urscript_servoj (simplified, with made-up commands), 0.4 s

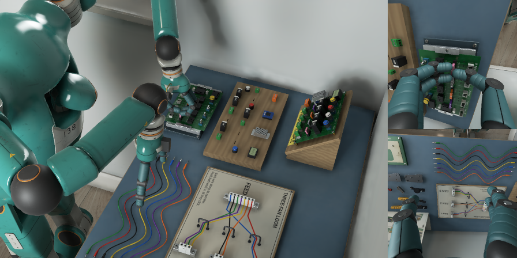R joints 93 66 -65 113 103 -95 -22, 400 -180 261, 0 0 -100, 0 100 0, 126, tips 0 -75 146, 12 74 147, -12 74 147. L joints 96 83 -120 130 61 -45 72, 359 300 43, 22 -4 -97, -97 8 -22, 0, tips 0 8 129, 12 -8 130, -12 -7 131. Torso joints 486. Base. Camera 691 -1154 1357, -14 72 -68, 97 24 5
right: servoj([1.6296, 1.1534, -1.1425, 1.9713, 1.8060, -1.6621, -0.3769])
right: rq_move(0)
right: set_thumb([0.000, -0.075, 0.146])
right: set_index([0.012, 0.074, 0.147])
right: set_middle([-0.012, 0.074, 0.147])
left: servoj([1.6753, 1.4450, -2.1007, 2.2603, 1.0584, -0.7794, 1.2565])
left: rq_move(255)
left: set_thumb([0.000, 0.008, 0.129])
left: set_index([0.012, -0.008, 0.130])
left: set_middle([-0.012, -0.007, 0.131])
set_torso([0.486])
set_base([0.000, 0.000, 0.0000])

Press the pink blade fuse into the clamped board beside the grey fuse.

right: servoj([1.6318, 1.1523, -1.1417, 1.9703, 1.8063, -1.6635, -0.3761])
left: servoj([1.6577, 1.4376, -2.1015, 2.2553, 1.0371, -0.7732, 1.2697])
left: set_thumb([0.000, 0.006, 0.128])
left: set_index([0.012, -0.005, 0.129])
left: set_middle([-0.012, -0.004, 0.130])
set_base([0.000, 0.000, -0.0003])
